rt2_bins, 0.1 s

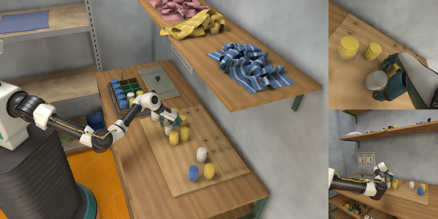R 443 -674 79, 0 0 -100, 49 -87 0, 67, tips 15 5 125, 24 88 126, 6 87 125, -10 41 66, -21 39 60. Base. Camera -551 -1086 1116, 69 31 -65, 41 -91 0

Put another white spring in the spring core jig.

0 128 128 125 128 128 128 93 128 129 128 128 127 128 128 127 128 128 128 128 128 128 128 128 128 128
